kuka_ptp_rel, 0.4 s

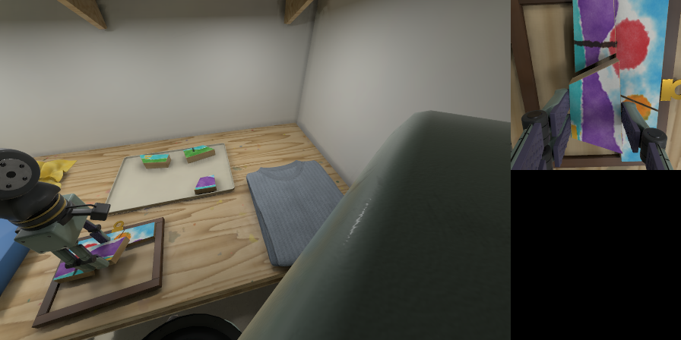R joints -73 103 72 125 69 97 67, 590 53 74, 0 0 -100, 85 -53 0, 48. Torso joints 555. Base. Camera 212 -61 489, 49 -53 -69, -73 -68 0

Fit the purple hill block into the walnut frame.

PTP_REL {A1 -0.04, A2 -0.51, A3 1.02, A4 0.55, A5 0.98, A6 -0.64, A7 -0.63}
GRIP(38.3)
